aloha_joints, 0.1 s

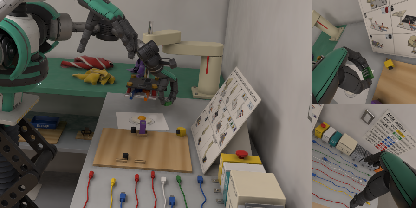R joints 11 98 36 94 97 -95 9, 393 -472 456, 0 0 -100, 100 0 0, 96, tips 15 -12 123, 21 106 124, 4 106 125, -13 107 122, -28 104 102. L joints 92 42 -92 104 -127 101 -68, 527 192 140, 1 0 -100, -62 -79 0, 25, tips 15 -27 124, 24 -67 125, 6 -67 125, -10 -42 56, -22 -42 51. Torso joints 294. Base. Camera 566 -1638 713, -4 95 -31, 99 7 8
[1.607, 0.733, -1.609, 1.812, -2.217, 1.767, -1.195, 0.26, 0.015, -0.027, 0.124, 0.024, -0.067, 0.125, 0.006, -0.067, 0.125, -0.010, -0.042, 0.056, -0.022, -0.042, 0.051, 0.195, 1.711, 0.637, 1.640, 1.700, -1.664, 0.154, 1.00, 0.015, -0.012, 0.123, 0.021, 0.106, 0.124, 0.004, 0.106, 0.125, -0.013, 0.107, 0.122, -0.028, 0.104, 0.102, 0.294, 0.000, 0.000, 0.000]

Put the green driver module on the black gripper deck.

[1.623, 0.874, -1.599, 1.879, -2.198, 1.799, -1.192, 0.11, 0.017, -0.045, 0.119, 0.023, -0.057, 0.123, 0.006, -0.058, 0.122, -0.010, -0.041, 0.056, -0.021, -0.041, 0.052, 0.196, 1.711, 0.637, 1.641, 1.699, -1.665, 0.154, 1.00, 0.015, -0.012, 0.123, 0.021, 0.106, 0.124, 0.004, 0.106, 0.125, -0.013, 0.107, 0.122, -0.028, 0.104, 0.102, 0.294, 0.000, 0.000, 0.000]
